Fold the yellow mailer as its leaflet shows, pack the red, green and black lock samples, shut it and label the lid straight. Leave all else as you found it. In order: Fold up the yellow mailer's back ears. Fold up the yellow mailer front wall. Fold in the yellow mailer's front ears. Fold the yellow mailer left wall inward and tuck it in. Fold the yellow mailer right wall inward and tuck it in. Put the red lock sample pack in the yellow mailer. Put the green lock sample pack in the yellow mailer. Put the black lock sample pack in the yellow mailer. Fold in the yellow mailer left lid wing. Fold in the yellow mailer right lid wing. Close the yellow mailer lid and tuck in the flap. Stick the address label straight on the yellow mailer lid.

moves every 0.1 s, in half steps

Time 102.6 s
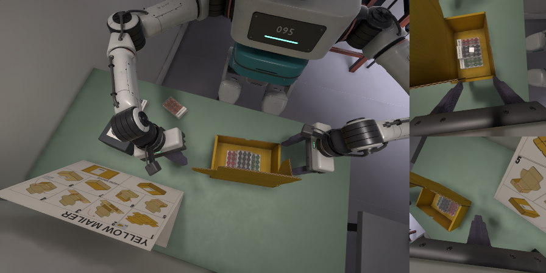C570 R485656278533594491406532490000e450601358 L570664285475597504515500599090e659612301

R490496433511546496500 L500500500
R493496436504520500500
R495498461
R497500488
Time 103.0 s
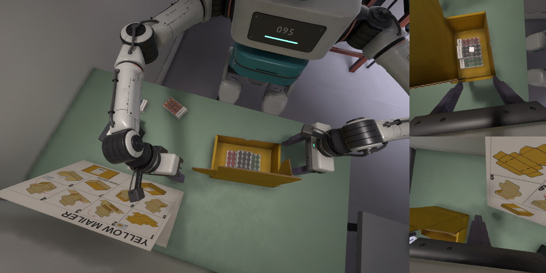C570 R484656266533594489407534513000e459601348 L571664284475597504515500599090e659612301

hold
hold
L500514500
R509500499 L499526502
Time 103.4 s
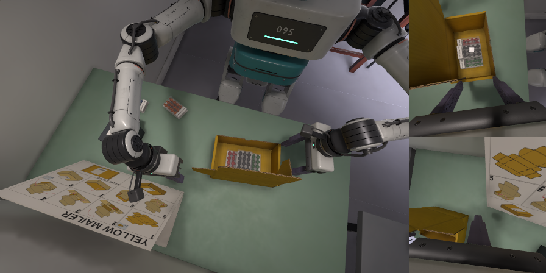C570 R483656266533594489407534512000e459601348 L570665285475597504514500599090e659612301

R554500495e509492493 L499528502
R596500495e515490491 L499524502
R569500523497502501500e482494516 L500522500
R517500553494502504500e448492550 L500520500
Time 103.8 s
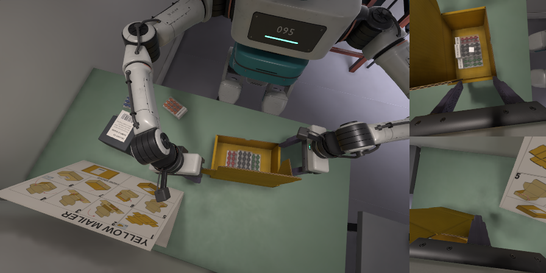C570 R498656267532594488406533512000e459599348 L570669285474596504515500599089e659614302

R503502564491502505500 L500522500
R524502560491502507500
R547500548490502509500
R564500534490502509500
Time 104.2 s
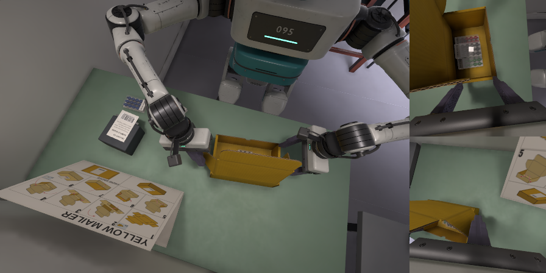C570 R502656280525594479405528512000e449597360 L570669285474596504515500599089e660615302

R564500512490502509500
R557500494490500509500
R553500477490500509500e531480468
R552502466490500509500
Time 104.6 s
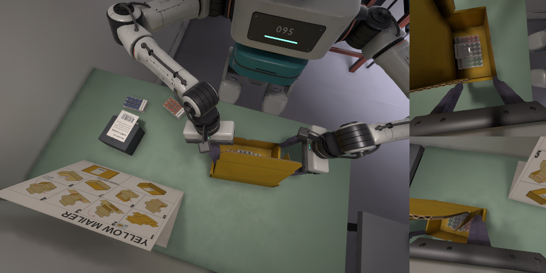C570 R514655280517594470403522512000e453594356 L570669285474596504515500599089e660614302

R544502454490500509500
R530502450491502507500
R517502466
hold
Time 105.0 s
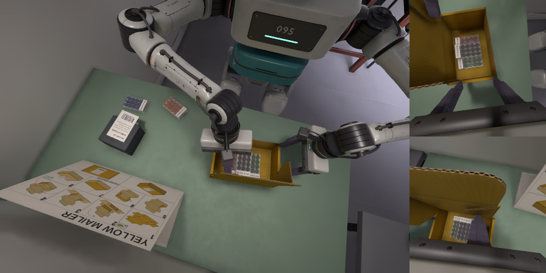C570 R521656272512593464402517512000e460592349 L570669285473596504515500599089e660614302

hold
hold
hold
hold
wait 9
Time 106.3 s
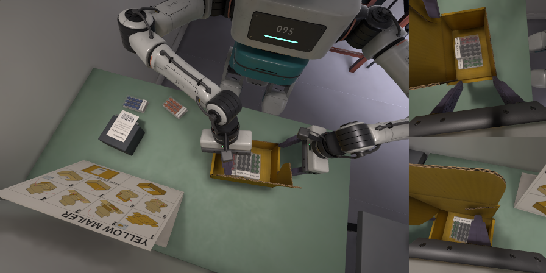C570 R521655272512592464402517511000e460592349 L570669285473596504515500599089e660614302

R497502503
R481502535507498494500
R465502572514492488500
R457502584513472495500
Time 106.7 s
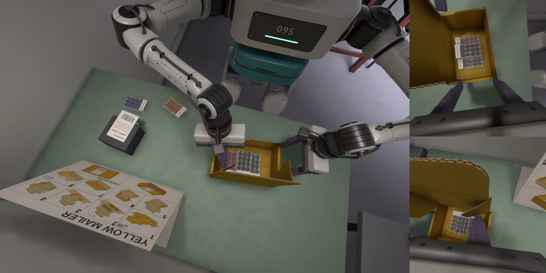C570 R517655280517593469403521510000e454594355 L570669285473596504515500599089e660614302

R463496582507450505500e451508559
R494464576497440518500e476478540
R524426565489442530500e509448510 L502522501499500497500
R538404543487444536500e532434487
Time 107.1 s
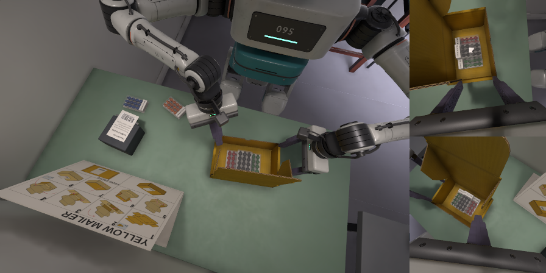C570 R515647296516595473405508470000e448589364 L570669285473596504515500599089e660614302

R540398517487442536540e547430477
R540394493487442536540
R539394471486444538540
R535400454487446536540
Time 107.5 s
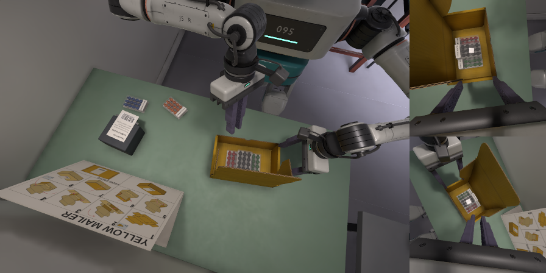C570 R524623296502594467429478433027e460575358 L570669285473596504515500599089e660615302

R532412440485446535540
R523446416485444535524e560474471
R514478397485446535500e552492470
R505498407486456527500e535504474
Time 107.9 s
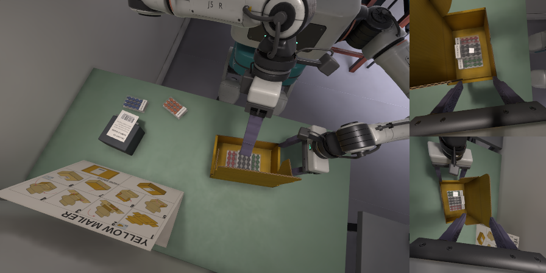C570 R529610279494590456470456415070e474569351 L570669285473596504515500599089e660615302

R501506431489468519500
R499504462493484510500
R497504486497496503500
hold
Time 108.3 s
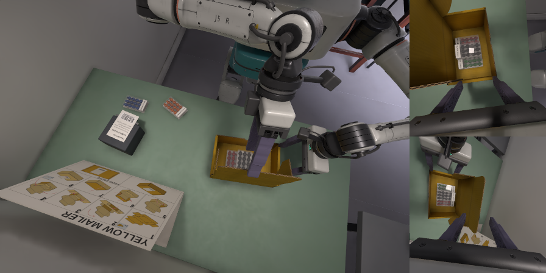C570 R530610270492587451487450414070e477570348 L570669285473596504515500599089e660615302

hold
hold
hold
R500504496
hold
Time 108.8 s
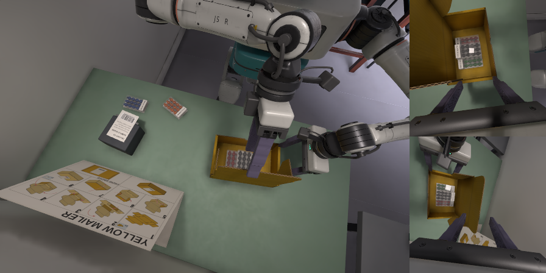C570 R529611270492587450487450414070e477570348 L570669285473596504515500599089e660615302

hold
hold
R499532493496500500500
R497558486488500502500
R496560485488500502500
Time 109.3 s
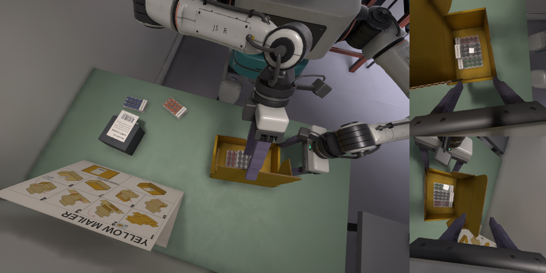C570 R529617268492584447487446417070e475573347 L570669285473596504515500599089e660615302

R499548493491500501460
R501526507496500500460
R502508520500500500460
R506502531498500499460
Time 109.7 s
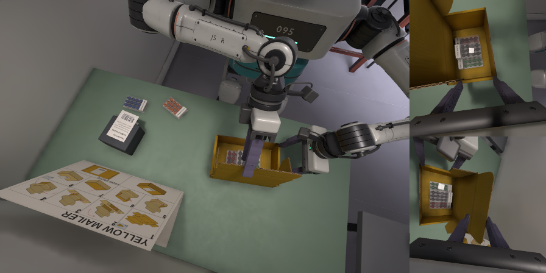C570 R529623270492582443488442419036e472575348 L570669285473596504515500599089e660615302

R506510533497500501464
R502508520495500502500e493490510
R501506507490502502500
R499514506469502506500
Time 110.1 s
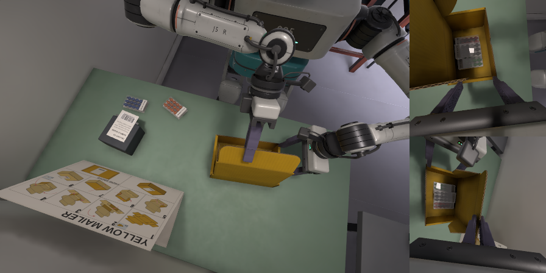C570 R530625276490579439488439422002e470574350 L570669285473596504515500599089e660614302

R498510506441500510500 L502522501
R499518513434500511500
R502520512437502510540
R506526518462500508540
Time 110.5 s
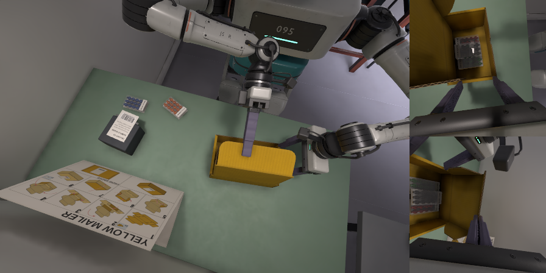C570 R530628279486542410493409459002e469577349 L570669285473596504515500599089e660614302

R507536525492500503540
R508554538522500499540
R507560549542502494519
R508562558553502492500e487498510
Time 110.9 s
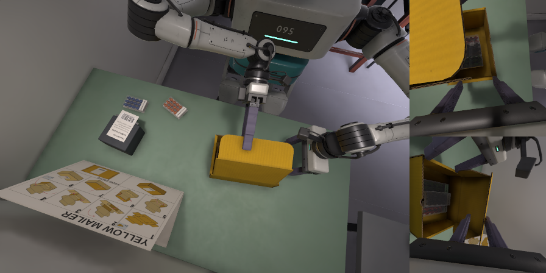C570 R532637287487549414492413452043e470580347 L570669285473596504515500599089e660614302

R508564558560500491500e484500513
R509562556559500490500e483508508
R508560553553500492500
R505550535542500494500
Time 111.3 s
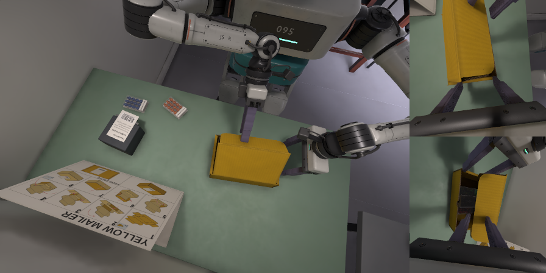C570 R534649300491579440488439422044e467580348 L570669285473596504515500599089e660615302

R504544517530500496500
R501544513526500496500
R502546516528500495500
R502548516526500496500
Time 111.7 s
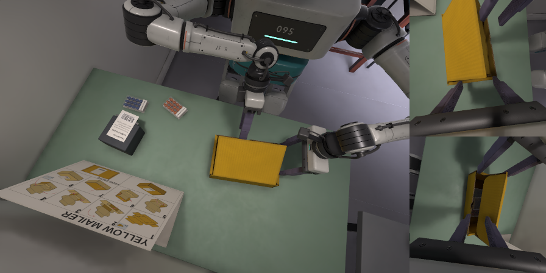C570 R535657305494590457486456411043e466585347 L570669285473596504515500599089e660615302

R503550514521500496500
R502550512513500499500
R501548507
R501542507
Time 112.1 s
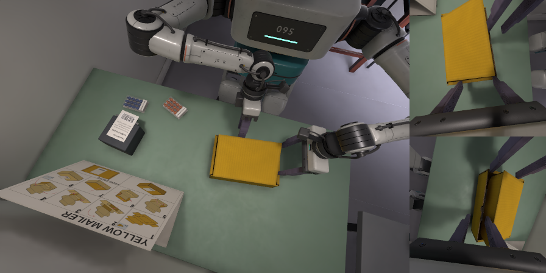C570 R535667309495594466486466407043e466590345 L570669285473596504514500599089e660615302

R501536507
R501524503
hold
hold
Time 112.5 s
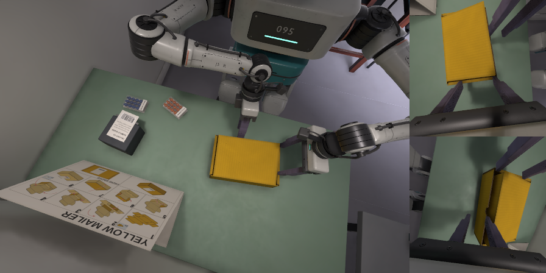C570 R536671310495594465486465407044e466593344 L570669285473596504514500599089e660615302

L506478496500502496500
L507440490
L493422482496502500500
L480438481494502499500
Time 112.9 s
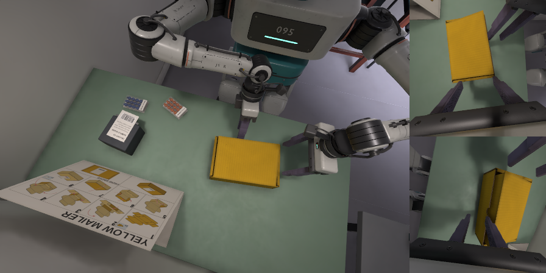C570 R536671310495594465486465407044e466593344 L570658283474596504515500599090e658610301

L461472485494500499500e467478486
L446502490493498501500e459488484
Re500496500 L454528496493498501500
R499502502 L472544499495500502500
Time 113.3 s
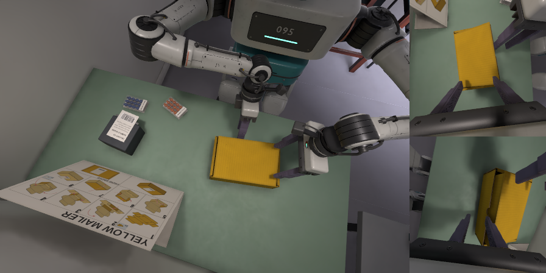C570 R536671310495594466486465407044e467592344 L560657281474597499515505599090e650608298

R501490518 L490548502497500501500
R502474536 L497542503
R504462545 L499540502
R505460544 L502538501
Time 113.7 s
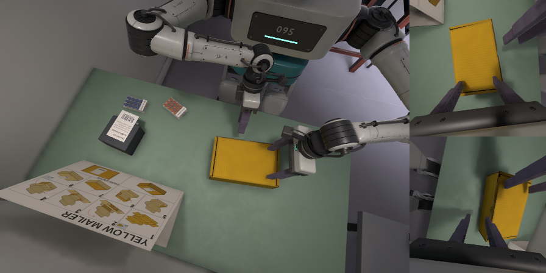C570 R536666317495594466486465407044e466589345 L559667281474596498515506599090e650612298

R504476526 L502524501
R501494507
L501514498498500499500
hold
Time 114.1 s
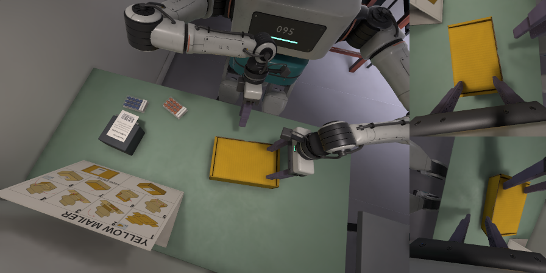C570 R537663320495594466486466407044e466587346 L559668281473596498515506599090e650613298

hold
hold
R501500498
hold
R500500500
R500500500
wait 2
L503492499
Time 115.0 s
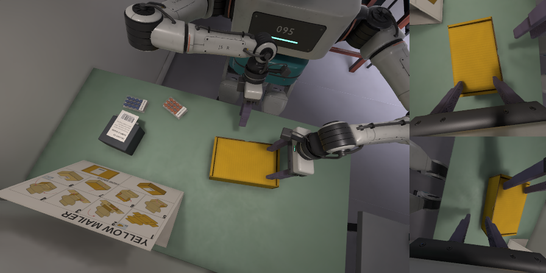C570 R537663321495594466486466407044e467587346 L559668281473596499515505599089e650613298

L508472501498494499500
L530456515502468496500
L559456534506440492500
L575468543511424489500e544468519
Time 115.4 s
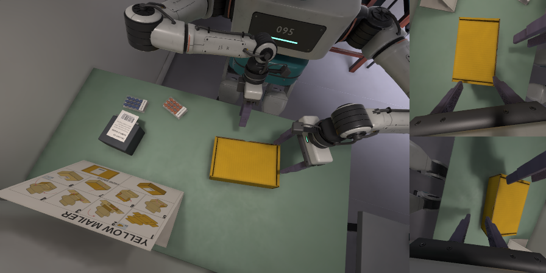C570 R537663320495594466486466407044e466586346 L568660286479597494483503599090e654609299

L581478545514418488500
L582482546514416487500
L582484546514416487500
L583486544514416487500
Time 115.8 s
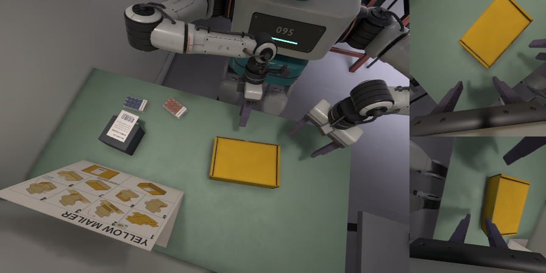C570 R537663320495594466486466407044e466587346 L586656296492599494427498569090e664604304

L581486544514418487500
L565488537511434489500
L545492526509454493500
L524496515506476496500
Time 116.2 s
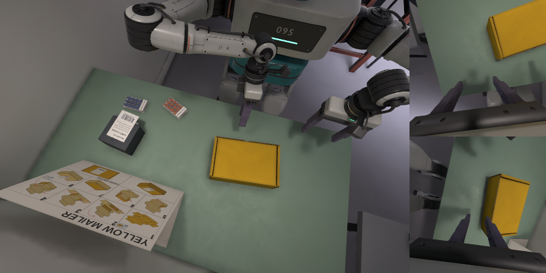C570 R537663320495594466486466407044e466587346 L599654303499600499405499530090e672603310

L508498506503492497500
hold
hold
B499500499
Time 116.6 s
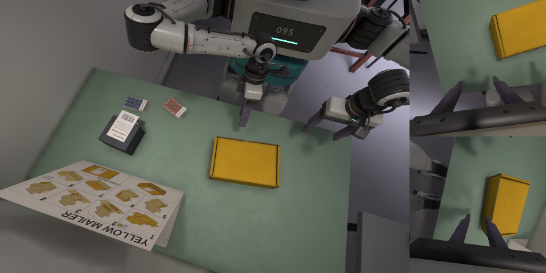C570 R537663320495594466486466407044e466587346 L599653304500600500404500529090e672603310

B495500490
B487500475
L497500501 B478501458
B472502446
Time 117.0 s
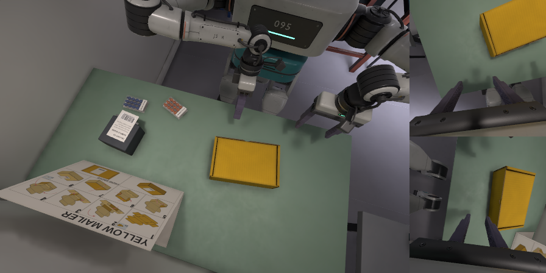C570 R532663331491594467477466409044e465587359 L592654308500600500408500538090e667603308

R499498502 B469502439
B468501439
B471501444
B477501455
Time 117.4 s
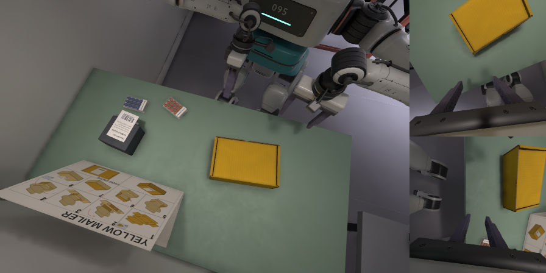C570 R525663352486594469461466415044e464587392 L580653319500600500416500554090e653603304

R501502498 B486501471
B495501489
R501502498 L501500498
hold
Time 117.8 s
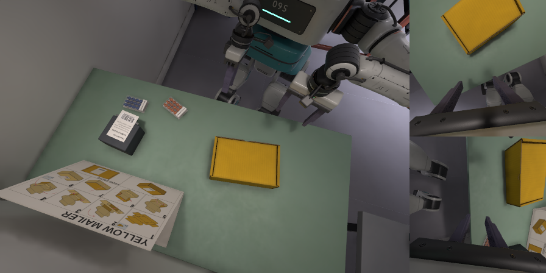C570 R524663355485594469458466416044e465587401 L578654320500600500418500557090e649603304

hold
R500500500 L500500500
hold
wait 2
R474500495495500502500
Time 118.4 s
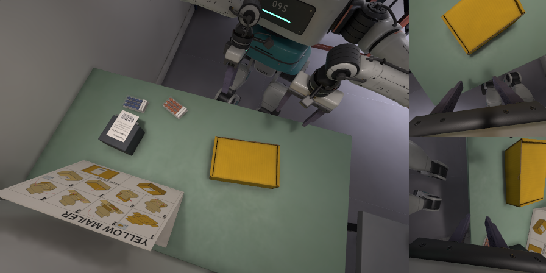C570 R524663355485594469458466416044e465587401 L578653320500600500418500557090e650603304

R445500492489498506506
R413502489483498508500
R391502486478498510500
R381500484476498511500
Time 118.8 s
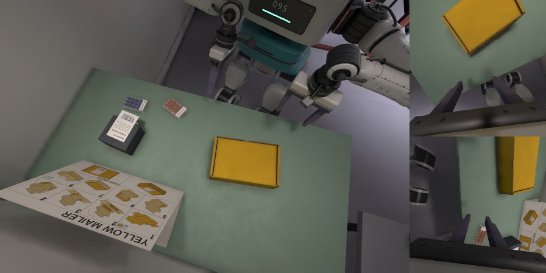C570 R506663352480588458462453420049e455590416 L578654320500600500418500557090e650603304

R379500483476498511500
R380500481476498511500e472532616
R382500482475498513500
R381500484475498513500
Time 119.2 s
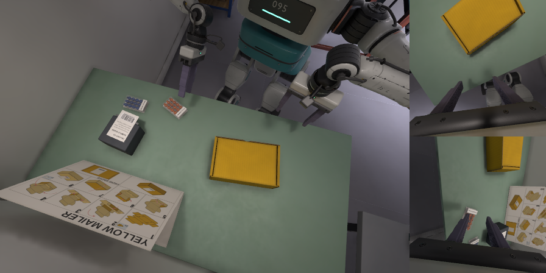C570 R479663348474577442468436430050e448598443 L578654320500600500418500557090e650603304

R381500484476498511500
R379500483474498510500
R380500481474500510500
R382502480476500511500
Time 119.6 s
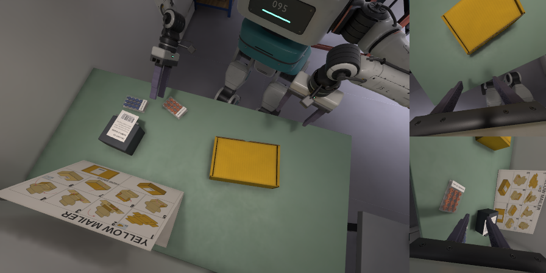C570 R452663344469562428475421444050e449606462 L578653320500600500418500557090e650603304

R388506478477498512500
R417516475483498508500
R450522474490500502500e494508482
R480514481e495500481
